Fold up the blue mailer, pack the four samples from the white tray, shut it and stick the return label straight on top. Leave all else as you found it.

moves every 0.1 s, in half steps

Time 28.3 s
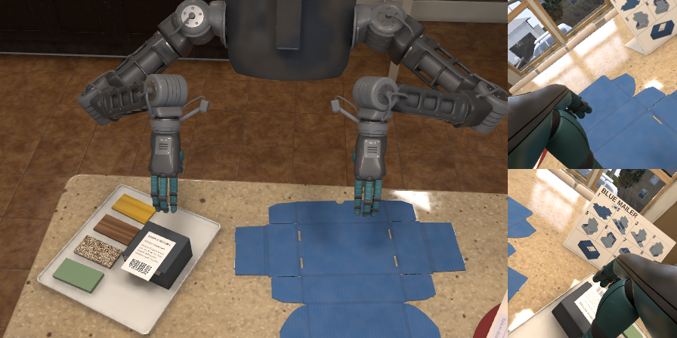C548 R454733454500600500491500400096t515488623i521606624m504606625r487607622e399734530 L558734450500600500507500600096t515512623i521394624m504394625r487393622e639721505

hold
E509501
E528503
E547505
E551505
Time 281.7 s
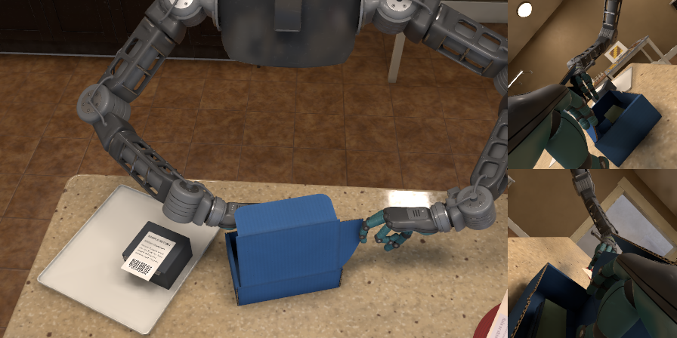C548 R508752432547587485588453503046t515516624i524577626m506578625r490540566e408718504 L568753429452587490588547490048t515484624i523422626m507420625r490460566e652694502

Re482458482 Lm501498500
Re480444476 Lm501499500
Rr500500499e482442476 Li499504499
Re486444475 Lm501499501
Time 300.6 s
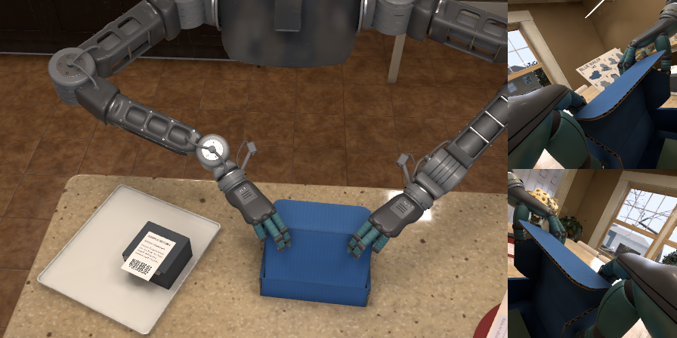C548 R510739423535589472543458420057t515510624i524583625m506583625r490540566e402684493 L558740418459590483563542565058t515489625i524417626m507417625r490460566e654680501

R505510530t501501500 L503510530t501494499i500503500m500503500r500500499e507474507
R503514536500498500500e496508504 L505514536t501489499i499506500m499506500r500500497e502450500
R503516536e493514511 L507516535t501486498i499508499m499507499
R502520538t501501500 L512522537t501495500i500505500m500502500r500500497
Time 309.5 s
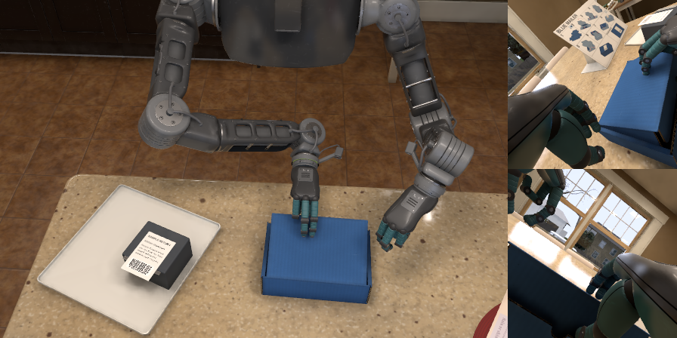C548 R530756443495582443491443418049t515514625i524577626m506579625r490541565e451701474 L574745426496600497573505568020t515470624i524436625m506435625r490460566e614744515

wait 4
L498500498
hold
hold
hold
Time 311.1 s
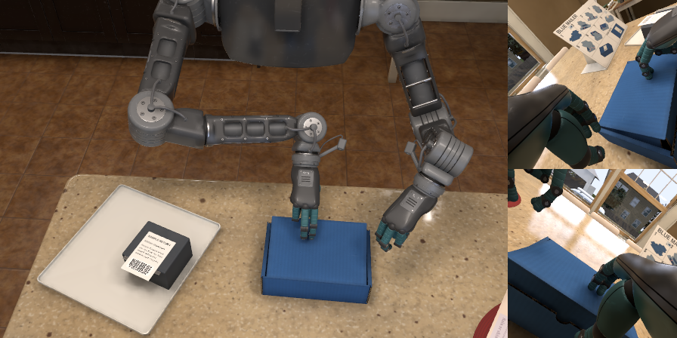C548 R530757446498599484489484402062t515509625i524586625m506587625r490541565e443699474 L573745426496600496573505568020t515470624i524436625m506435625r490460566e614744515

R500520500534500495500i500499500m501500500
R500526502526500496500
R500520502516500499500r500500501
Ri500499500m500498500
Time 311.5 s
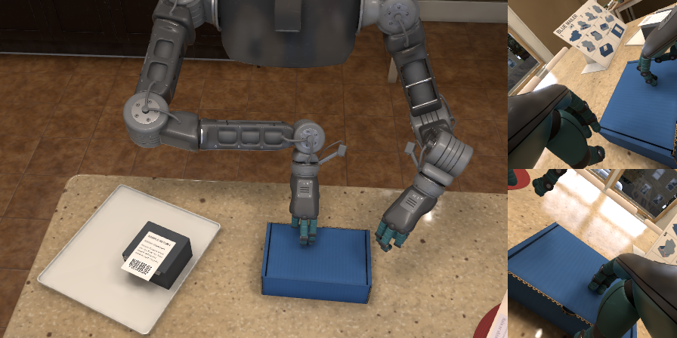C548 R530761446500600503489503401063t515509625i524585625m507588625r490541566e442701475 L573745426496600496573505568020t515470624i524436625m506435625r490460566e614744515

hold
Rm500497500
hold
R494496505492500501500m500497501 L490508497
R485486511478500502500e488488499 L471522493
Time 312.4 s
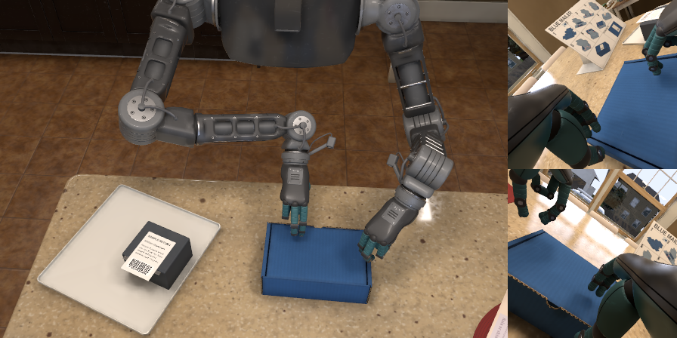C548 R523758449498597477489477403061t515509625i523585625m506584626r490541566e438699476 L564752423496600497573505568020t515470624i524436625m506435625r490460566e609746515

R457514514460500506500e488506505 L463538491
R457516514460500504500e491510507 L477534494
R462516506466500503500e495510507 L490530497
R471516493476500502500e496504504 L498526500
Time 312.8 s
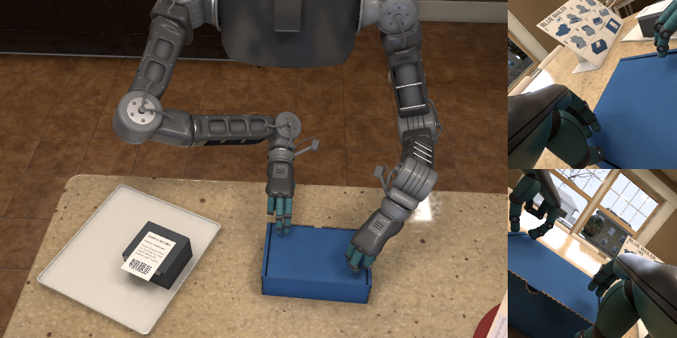C548 R515760450496588453490452413061t515509625i523585625m506584626r490541566e436700477 L559760422496600497573505568020t515470624i524436625m506435625r490460566e606748516

R483514486486502501500 L498520500
R493508489
L500504500
R500500500
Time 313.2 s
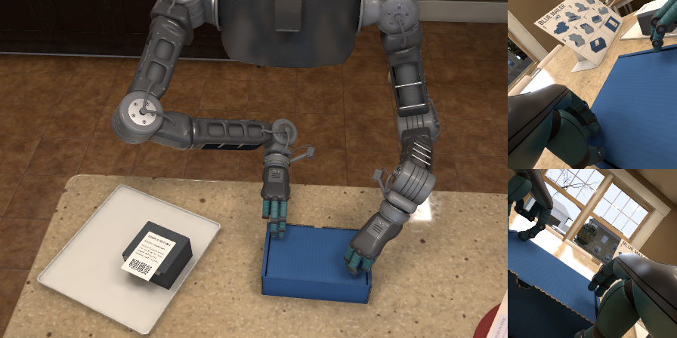C548 R513762448495585447490447416061t515509625i523585625m506584626r490541566e435701477 L558762422496600497573505568020t516471624i524436625m506435625r490460566e606748517

Lt499500500
hold
Lt499501500
R491500489500492500500 L501504512500502500500
R473500468500478500500 L505506534500504500500
R459500452500466500500 L507506552500506500500
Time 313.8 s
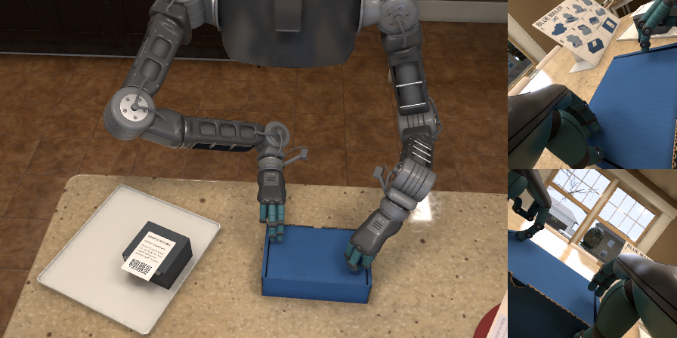C548 R510762444499585447498447415062t515508625i523585625m506584626r490541566e431698478 L559762426496600496574505567019t514469624i524436625m506435625r490460566e607748519

R459500444500462500500e425432515 L506506560500508500500t500502501
R466502441500462500500e430446523 L500504560500508500500
R474500436500462500500t499502499e433468532 L494504561500508500500t501505502
R480500438500462500500t499503499 L487504559500506500500
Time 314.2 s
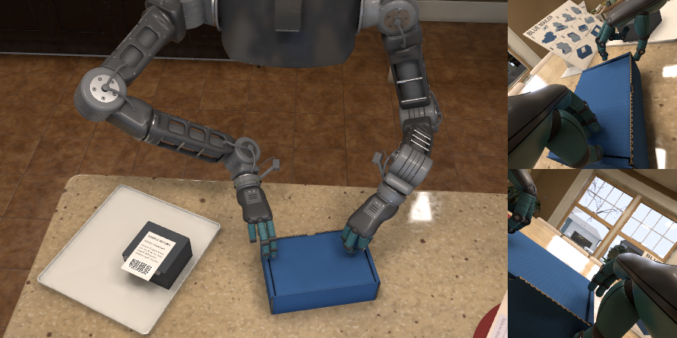C548 R504762432513585449520447417062t516507624i523585625m506584626r490541566e417688482 L558762437496600496578506563018t514468624i524436625m506435625r490460566e610749528

R488500435498462500500t499503500e454488528 L483504558502506500500t501506501
R498498432498460498500e466494523 L475504555502508500500t502506501
R504500435500460498500e483494512 L471504553502508500500t502505501
R512500437500462498500t499502500 L464502548500506500500
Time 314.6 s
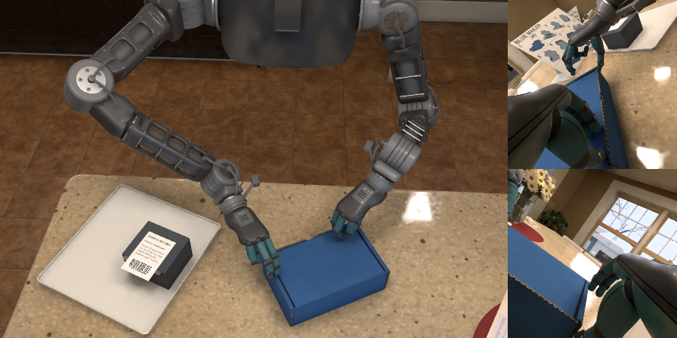C548 R505762419526585453541447426060t515510624i523585625m506584626r490541566e410686486 L553763448496600497581505559023t514474625i524436625m506435625r490460566e610750535

R520500438500462500500t500501500 L460500542500506500500t502502500
R527500443500462500500t500499500 L455500538500506502500t503500500
R533498447500462500500 L451500535500508502500t502498499
R538500452500464498500 L451500531
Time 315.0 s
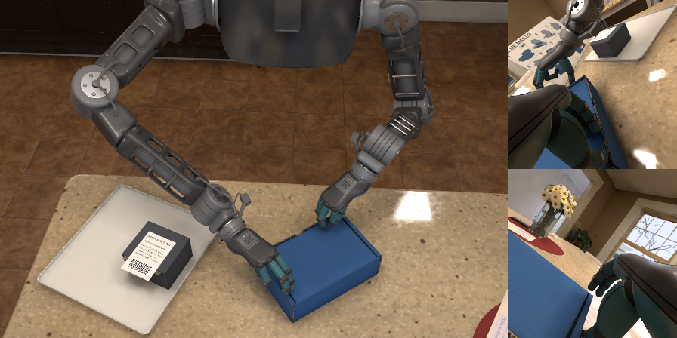C548 R511762408537585462559447439061t514509624i523585625m506584626r490541566e413689484 L544762455496600496583505556027t518477625i523436625m506435625r490460566e608751539

R542500460500464498500 L450500525500506500500t499495499
R545500466500466500500t502501500 L448500521500508500500t497494499i501499500
R549500469500466500500 L441500516500510502500t497489498i501500500m500502500
R548500475500468498500 L445500511t496483497i501502500m500504499r500500497
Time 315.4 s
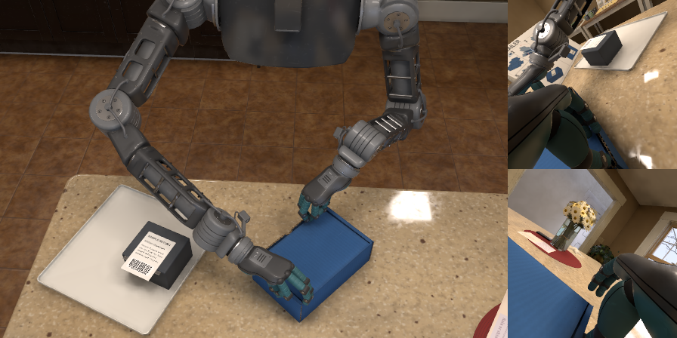C548 R520762401544585472572447455063t511506624i523585625m506584626r490541566e421708487 L534762459497600497585504553030t518482626i523437625m506436625r490460566e603752538

R533502489500480498500t505504500 L466500503t496489498i501498500m500499500r500500499
Rt507504501 L486502501498504502500t497487498r500500501
Rt509504501 Lt497486498
R507498505t510504501 Lt497484497
Lt497485496i500497500m500497500
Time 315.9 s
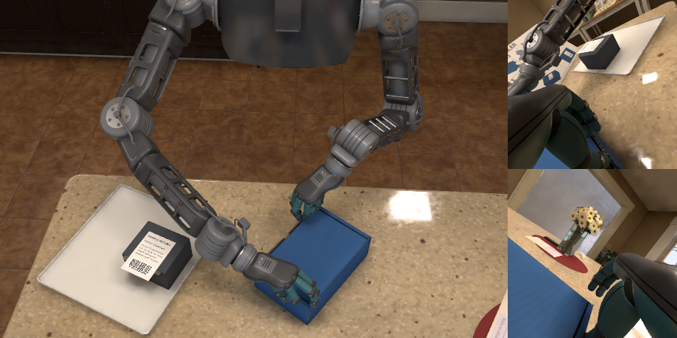C548 R522762400546585474575447459062t511508624i523585625m506584626r490541566e426713487 L531762459497600497585504552032t517481626i524435625m506435625r490460566e601752537

R500488504t510505500 L501486492t496497497i500485500m500485500
R488474503t511505500 L507462487498504504500t496503497i500481500m500481500
R478460502 L519454472495512511500t496505498
R470456505t507502500 L535466463494522517500t499507500
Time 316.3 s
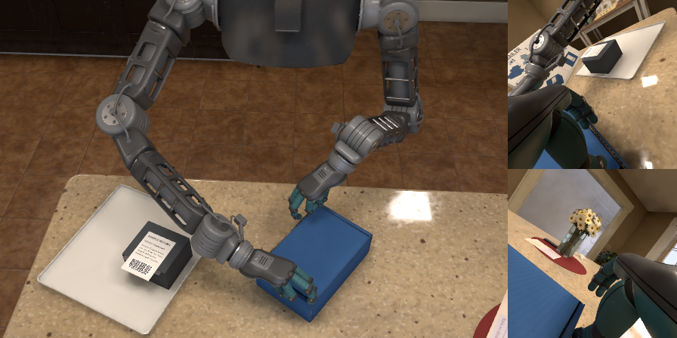C548 R520758400546585474575447460057t521512624i523585625m506584626r490541566e423711487 L533756457494600497587507549051t513483623i524417625m506417625r490460566e601752534

R470468521t498499500 L546484457494526521500t501507501
R470484543t494497500 L546492456494528525500t502505501
R471496559t494497500 L544496456494530525500
R472498563t496498500 L544496456494530525500
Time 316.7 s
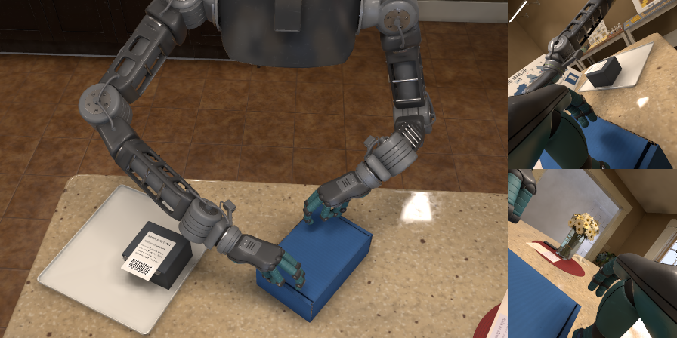C548 R514754407546585474574447459059t517510624i523585625m506584626r490541566e413706491 L541754448477597495592523531060t515491624i524416625m506415625r490460566e607750529

R474498563 L546496456494528523500
R474498563 L546496456494528525500
R474500563 L544496456494528525500
R476504561 L544498456494530523500
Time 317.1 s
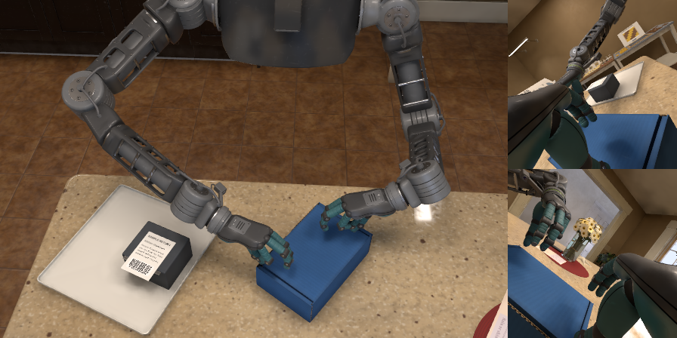C548 R508753420546585474574447459060t515509624i523585625m506584626r490541566e403702498 L549753440460592498591540511060t515491624i524416625m506415625r490460566e610748521

R485514552 L542502456494530523500
R496524541 L542508456494528523500
R506532526 L531526467496520518500
R513536515 L514548483497512510500
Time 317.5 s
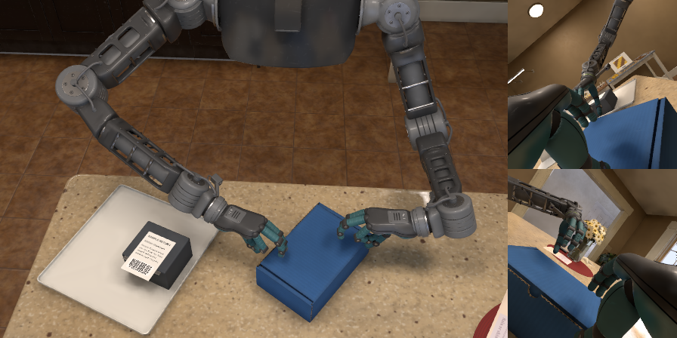C548 R507758428546585474574447459060t515509624i523585625m506584626r490541566e400703503 L557754432446584503584554493060t515491624i524416625m506415625r490460566e610744511

R516530504 L496554500
R518520496 L485542511
R513508491 L485524511
hold
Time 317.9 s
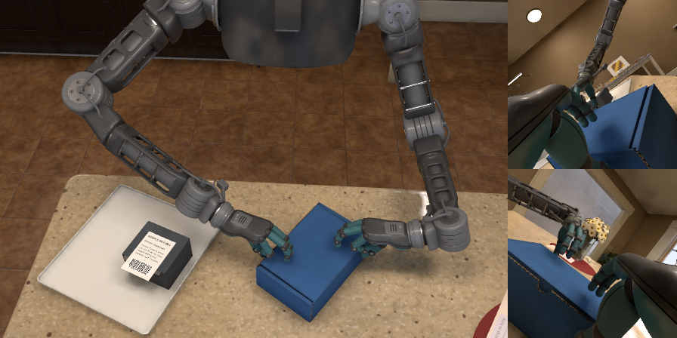C548 R510762428547585474574447459060t515509624i523585625m506584626r490541566e403706501 L555762433445583503583555490060t515491624i524416625m506415625r490460566e609745512

hold
hold
R500500484 L496500520500494500500e494512527
R501500468 L490500539500488500500
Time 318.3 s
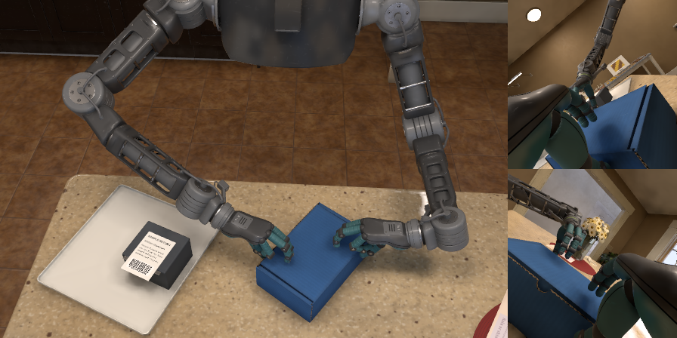C548 R510762427546585474574447459060t515509624i523585625m506584626r490541566e403706501 L555763434445583503583555491061t514491624i524416625m506415625r490460566e608746514

R504500459 L485502552502486500500
R504500459 L483502552502486500500
R510500457 L478502546500484502500t502499500
R510500457e531522485 L474502545500484502500
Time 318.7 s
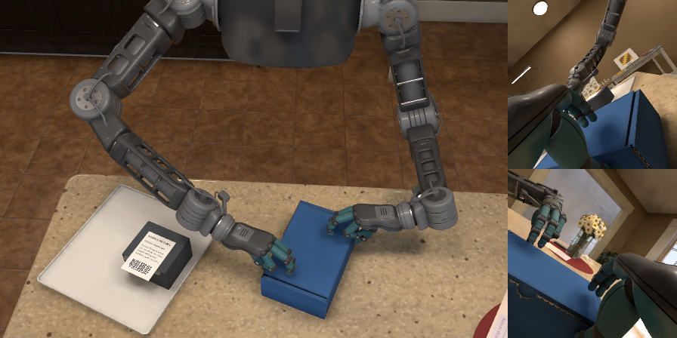C548 R511762418546585474574447459061t515508624i523585625m506584626r490541566e408709498 L551763443445584497584555500061t514492624i524416625m506415625r490460566e608750528

R515500462e533520483 L470502545500486502500
R519500462e532514481 L468500541500486500500t503498500
R523500464t499502500e534506475 L465500537500484500500t503498501
R525500466 L463500536502484502500
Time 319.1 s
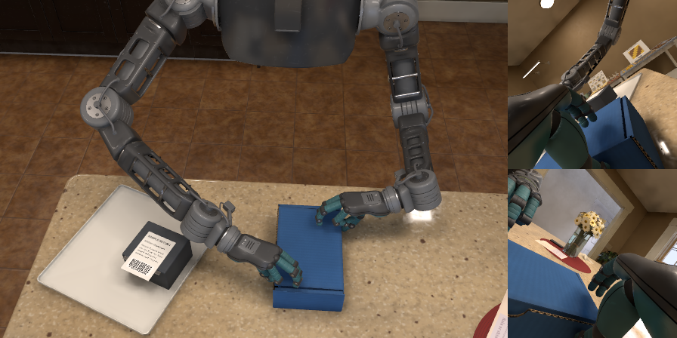C548 R515762411547585475574447459061t515508624i523585625m506584626r490541566e414712494 L545763451446584491583555509061t515491624i524416625m506415625r490460566e605751540

R529500469 L461500534502486502500
R530500473 L461498530500488502500
R521500484t500503500 L474498519498492500500e497498528
R507500493 L491500507500496500500
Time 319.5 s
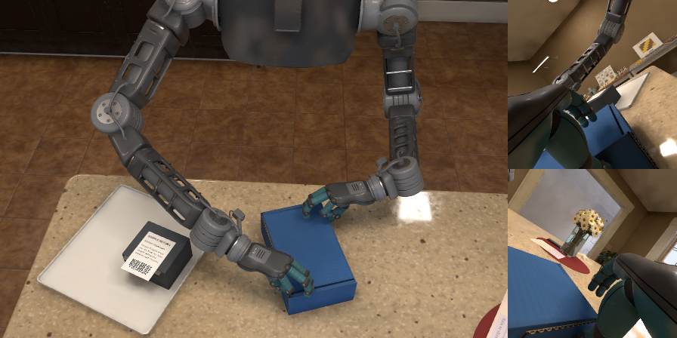C548 R520762406546585475574447459061t514508624i523585625m506584626r490541566e421713490 L538763457446583487582555516061t516491625i524416625m506415625r490460566e602752549

L500500500t500499500
Rt501502500
Rt501502501
R494486499500500498500t501501500i500488500m500488499 L508488501t499502499i500513500m500512500
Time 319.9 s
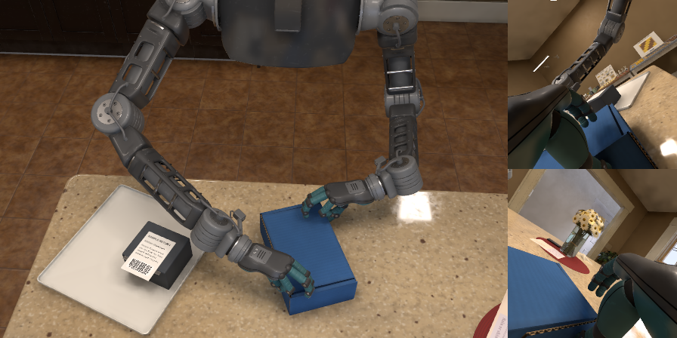C548 R520762406546585474574447459060t514509625i523584625m506584626r490541566e421713490 L538763457446583487582555517060t516491625i524416625m506416625r490460566e603751549

R479462494498500496500 L520468504
R457446496497500494500t501500500i500488500m500487500 L535452505500500498500t499502500i499512500m500512500
R438444504495500492500t500506500i500499500m500499500 L546448500501500492500t500498500i499507500m500508500
R419456518495500490500t501521498i499494499m500494498r500500498 L555456491504500484500t500486500i499502500m500503499r500500499
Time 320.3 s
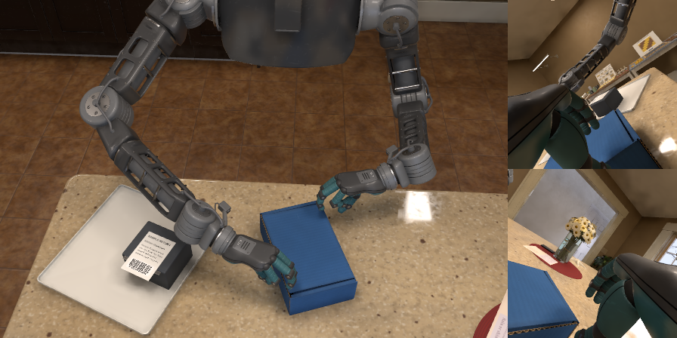C548 R511752406550582472572443461044t515513624i523572625m507571625r490541566e414710493 L545754457449585487584552517046t515491624i523431625m506431625r490460566e607750548

R406468527493500489500t500510500i500496500m500497500r500499500 L565466482506500473500t500495500i500503500m500504500r501500500
R399478534493502487500t500503500i500498500m500498500 L570476475507500467500t500487500i500504500m500504500r501500500
R395480536493502487500t501515497i500490498m499490498r500500499 L572480471507498465500t500488500r500500501e551478443
R395480536495500488500t500503500i500499500m500500501r500501500 L570482471507498467500t500487500r499500500e545476444
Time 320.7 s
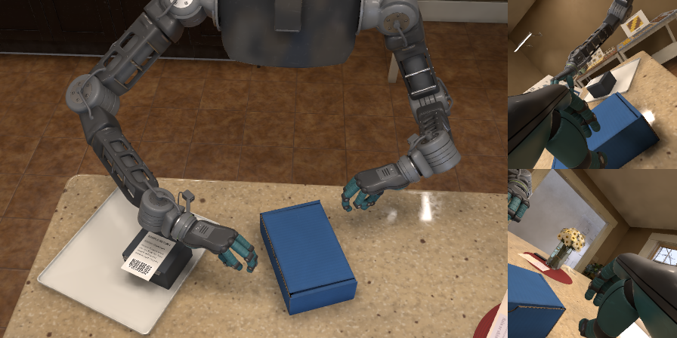C548 R491747412556576468566435463019t516529623i523564624m506563624r490540565e402713508 L560749453469595491593532520026t515476625i523435625m506435625r490460566e618747538

R395480536495500488500t500502500i500499500m500499500 L568482472507500467500t501487497i499507499m500507498r499500499
R395484534493502487500t499495501i500504501m500505501r500500501 L570484471507500465500t500497500i501500500m500501500r499500500
R395492532493502487500t500498501 L572482471507500465500t500490498i500504499m500504499r500500499
R392498530495500488500 L556486477506500473500t499503501i501497501m500497501r500500501
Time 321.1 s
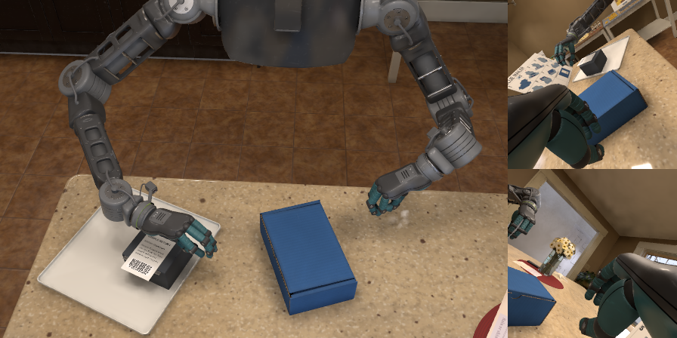C548 R469744419562570464561428465026t515526624i523567625m506568625r490540566e394714523 L575746447492600496597509521012t516466623i523438624m506439624r490460565e628740527

R390504526495500490500 L529492487505500486500
R390508526495500488500
R390512526493500489500
R392512524493502489500
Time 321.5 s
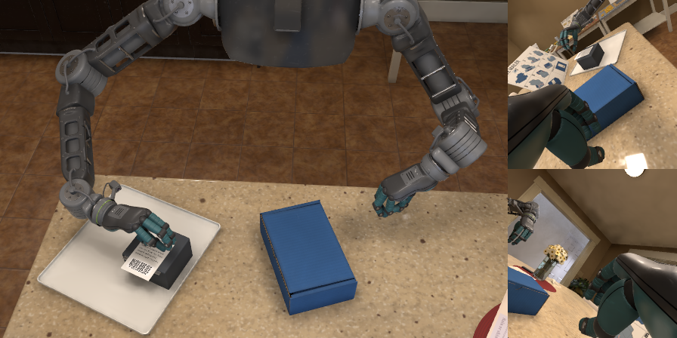C548 R447745424567563461555423469026t515526624i523567625m506568625r490540566e390713532 L577745447495600498598505521020t515471624i524436626m506436625r490460566e630738524

R392512522495502490500
R392512524495500490500
R390512524495500490500
R392512524495500490500
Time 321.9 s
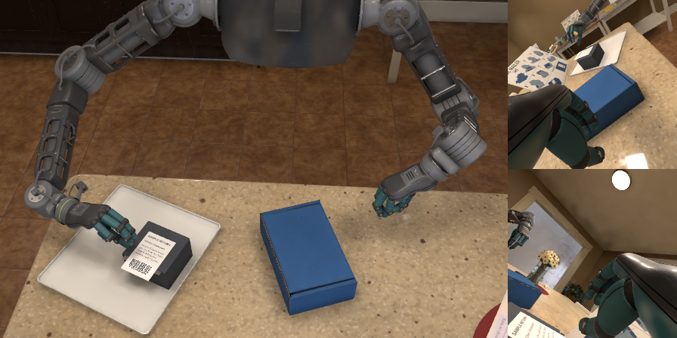C548 R425747428571557458549418471026t515526624i523567625m506568625r490540566e389712535 L577745447495600498598505521020t515471624i524436626m506436625r490460566e630738524

R392512524495502490500
R415510520495500492500
R455506510
R490502501500500498500
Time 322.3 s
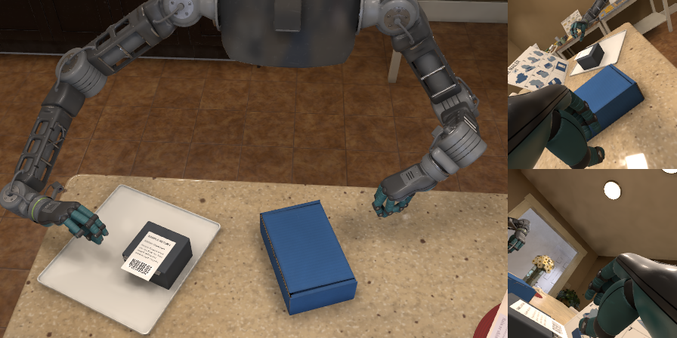C548 R411748431573553457546415473026t515526624i523567625m506568625r490540566e390713534 L577745447495600498598505521020t515471624i524436626m506436625r490460566e630738524

hold
hold
R511522491
R521544484
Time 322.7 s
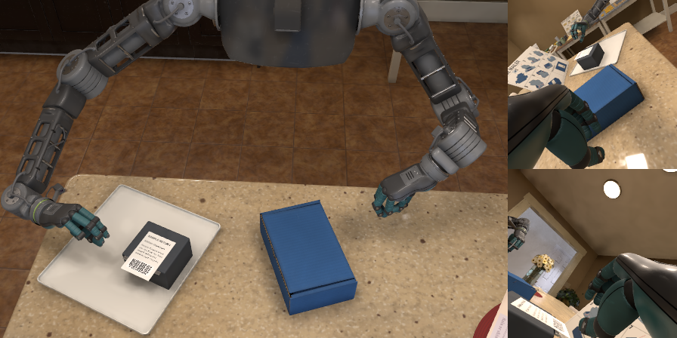C548 R412751430573553456545415473026t515526624i523567625m506568625r490540566e391714533 L577745447495600498598505521020t515471624i524436626m506436625r490460566e630738524

R530558479
R530556479
R530548479
R532538481
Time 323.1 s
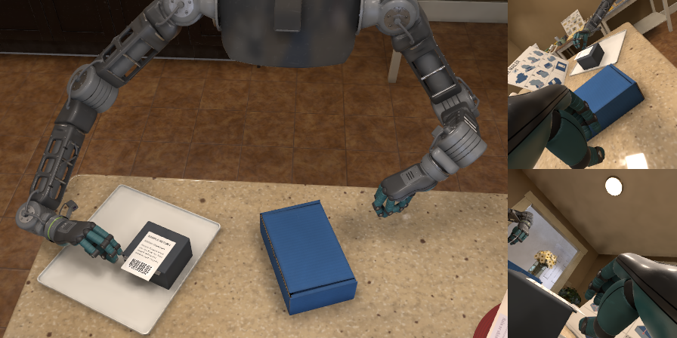C548 R419761426573552457545415473026t515526624i523567625m506568625r490540566e397720527 L577745447496600498598505521020t515471624i524436626m506436625r490460566e630738524

R535522483
R533510483
R533502485
R533500487
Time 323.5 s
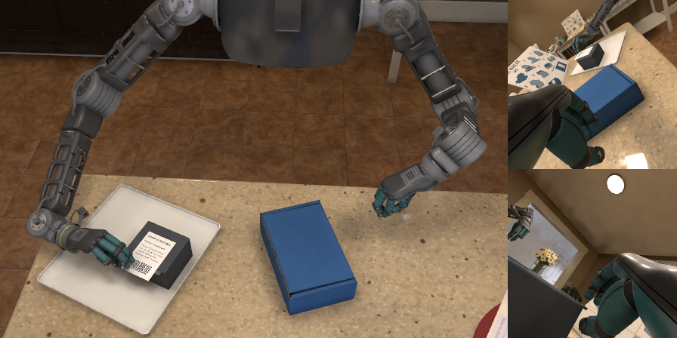C548 R425763423573553456545415473026t515526624i523567625m506568625r490540566e399722524 L577745447495600498598505521020t515471624i524436626m506436625r490460566e630738524

R521500492
hold
hold
hold
hold
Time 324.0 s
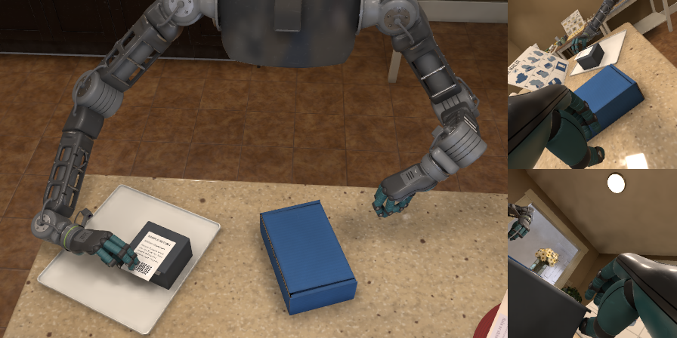C548 R427763422573553456545415473026t515526624i523567625m506568625r490540566e400723524 L577745447495600498598505521020t515471624i524436626m506436625r490460566e630738524

Rt500506500i500496500m500496500
hold
Rt500505500i500496500m500496500
Rt500505500i500496500m500495500
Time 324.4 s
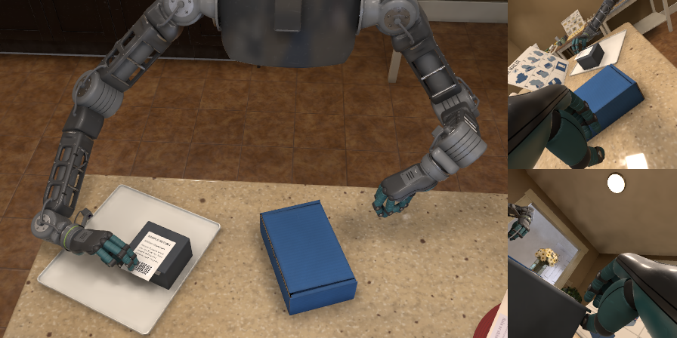C548 R427763422573553456545415473016t515532624i523563625m506564625r490540566e400723524 L577745447495600498598505521020t515471624i524436626m506436625r490460566e630738524

Rt500504500i500496500
Rt500504500i500496500m500495500
Rt500499500i500496500m500495500
R502500500t500499500i500496500m500495500
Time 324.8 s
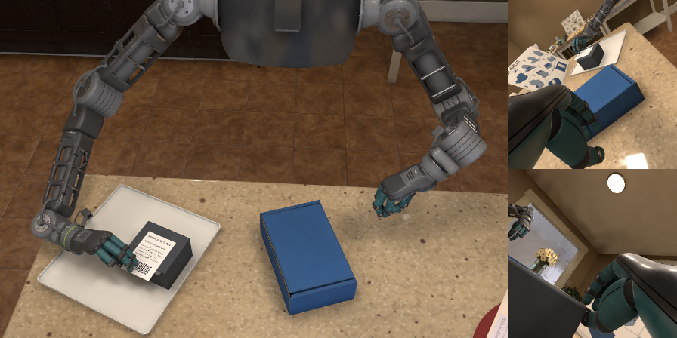C548 R427763422573553456545415473009t515534625i523558625m506557625r490540566e400723524 L577745447495600498598505521020t515471624i524436626m506436625r490460566e630738524

Ri500495500m500495500
Ri500495500m500495500
Ri500495500m501500500
Rt501507498i500499499m500498498
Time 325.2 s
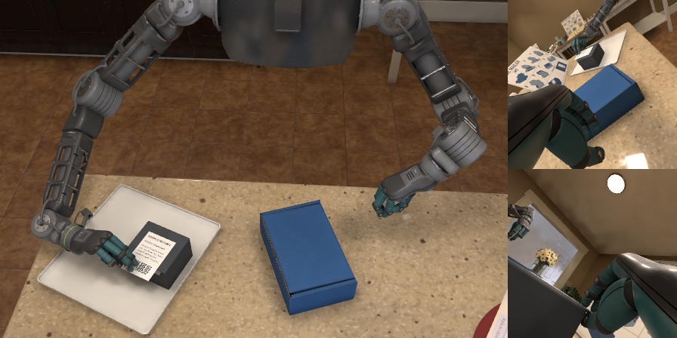C548 R427763422573552456545415473006t515533625i524554626m506555626r490540566e400723524 L577745447495600498598505521020t515471624i524436626m506436625r490460566e630738524

Rt501509497i499498498m500497497r500500498
Rm500497498r500500497
Rt501506499i499497499m500496499r500500497
Rr500500497
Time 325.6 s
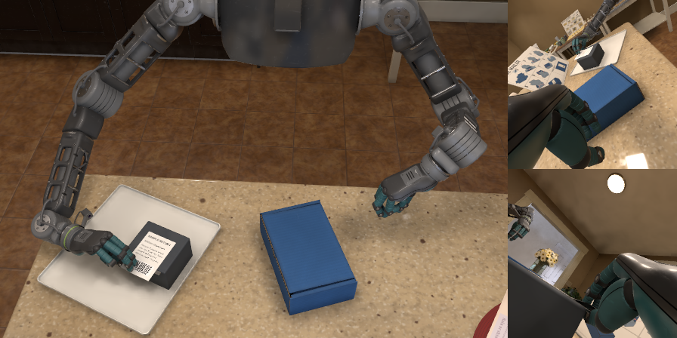C548 R427763422573552456545415473000t515540623i523554625m507554625r490540563e400723524 L577745447495600498598505521020t515471624i524436626m506436625r490460566e630738524

Rt501504499i500496499
Rt501505499m499495498r500501498
Rt501506498i499495498r500501498
R500500500t502507497m499494497r500501497
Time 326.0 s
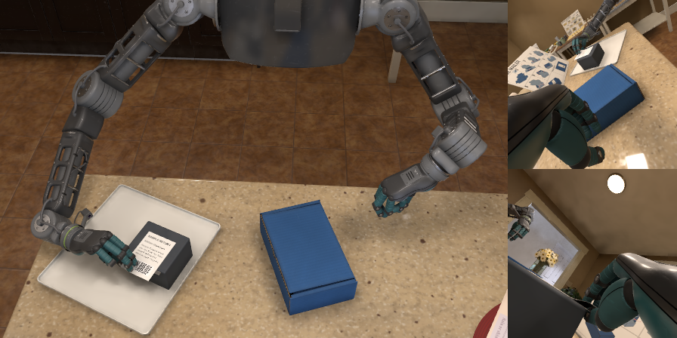C548 R427763422573552456545415473000t514541623i524554625m506554625r490541560e400723524 L577745447495600498598505521020t515471624i524436626m506436625r490460566e630738524

R497490492t502508497i498494498m500493497
R493478487t502509497i499494498r500501498
R491456485i499494498r500501498
R489436487r500501498
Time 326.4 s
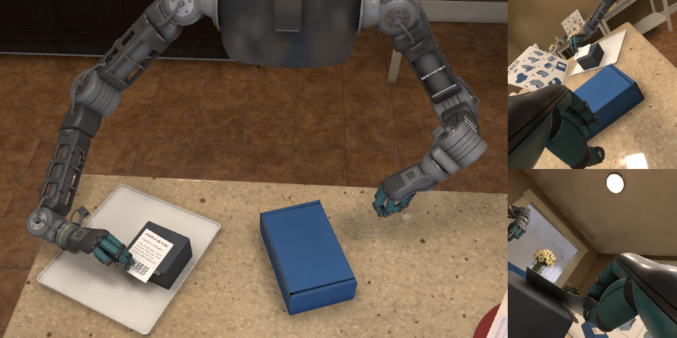C548 R426757420573553457545415473000t516541623i523552625m507552625r490543557e399721524 L577745447495600498598505521020t515471624i524436626m506436625r490460566e630738524

R495426494t500505499i499497499m499497499
R500430500m499497498
R502454500t500505498
R500480500t500506498i499496499m499495498r500500499
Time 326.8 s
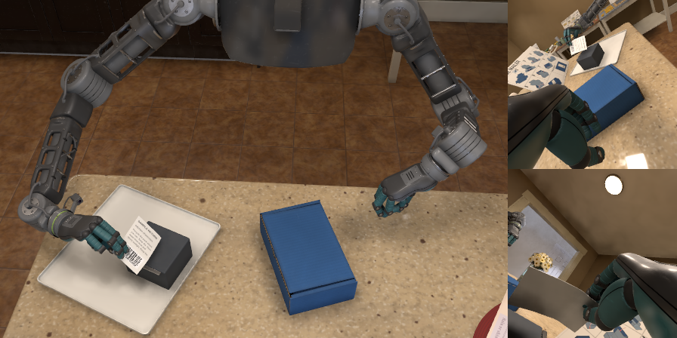C548 R426746420573553456545415473000t515541623i523553625m506553625r490543556e394716527 L577745447495600498598505521020t515471624i524436626m506436625r490460566e630738524

hold
R500500500
hold
R522492500502504502500
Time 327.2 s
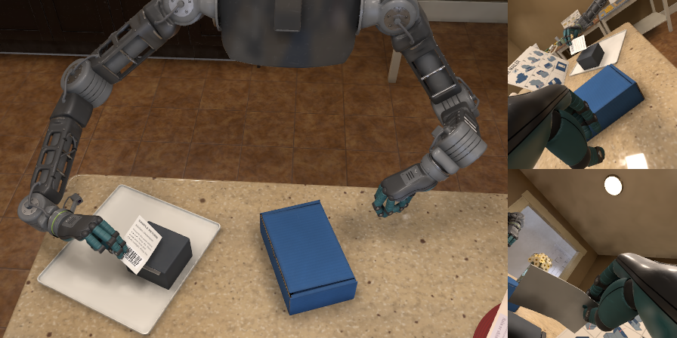C548 R426746420573553456545415473000t515540623i523552625m506552625r490543555e394716527 L577745447495600498598505521020t515471624i524436626m506436625r490460566e630738524

R563476506505512508500e480490548
R595462511507520509500
R610456516507524511500t500509497i499495498m500496498
R614456513509526509500t500510497m500495498
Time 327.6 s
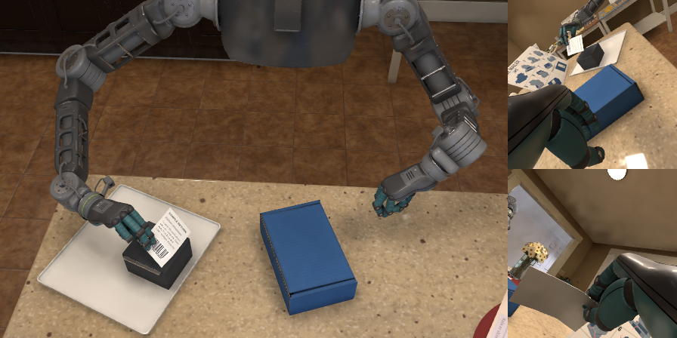C548 R444739422563560450546420463000t515541623i523552625m506552625r490543555e389713537 L577745447495600498598505521020t515471624i524436626m506436625r490460566e630738524

R618460513509526509500t500512496i499494498m500494497
R620468513507526507500t500511496
R620472515505526506500t500511496
R620476515502526504500
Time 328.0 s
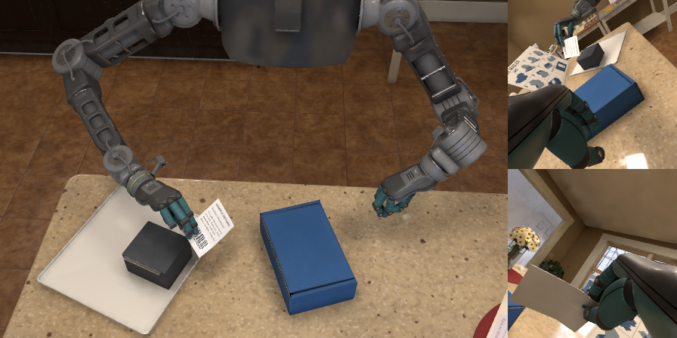C548 R467733424550565442542424451000t515541623i523552625m506552625r490543555e387710540 L577745447495600498598505521020t515471624i524436626m506436625r490460566e630738524

R620480515502526504500
R620484513500526502500
R620486513498526500500
R620492513496526498500t499509497e572586453
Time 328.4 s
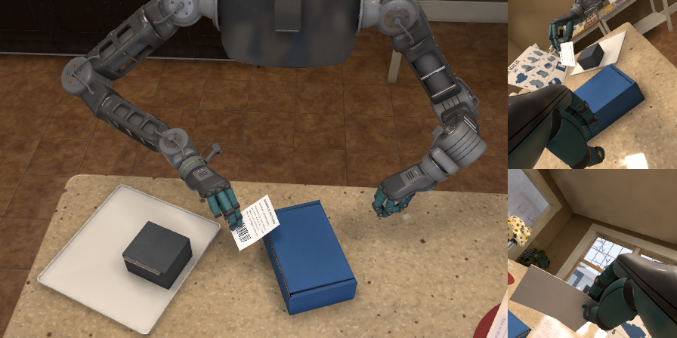C548 R491730427538565434533424444000t515541623i523552625m506552625r490543555e393717531 L577745447496600498598505521020t515471624i524436626m506436625r490460566e630738524

R620496513494526497500t499508497i499495498m500495498e595596459
R616502513492526497500t499507497i499496498m500496498e614602469
R614508513489526495500e629600484
R612514514489526495500e638592495
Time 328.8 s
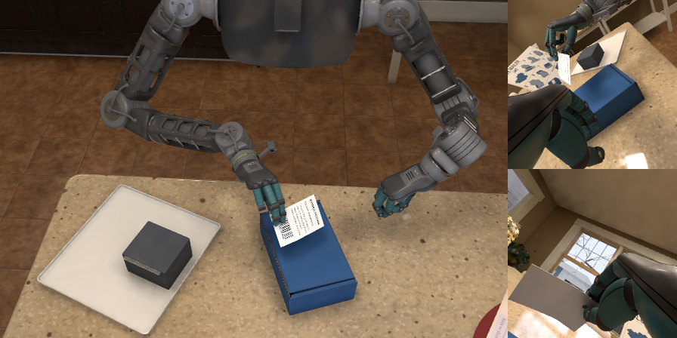C548 R514730429528560425520420444000t515541623i523552625m507552625r490543555e414737525 L577745447496600498598505521020t515471624i524436626m506436625r490460566e630738524

R612516512487524495500e643576503
R596526513488522497500e624556513
R566544514490516499500e584536520
R525560514494510499500e539518527
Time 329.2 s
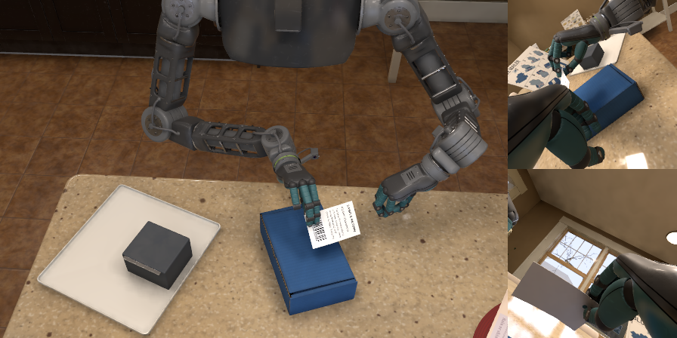C548 R530737432518553417511415448000t515541623i523552625m507552625r490543555e439749527 L577745447496600498598505521020t515471624i524436626m506436625r490460566e630738524

R491568511e499508528
R471566511e475500529
R461562512e464496525
R459554512500500500500e464494523
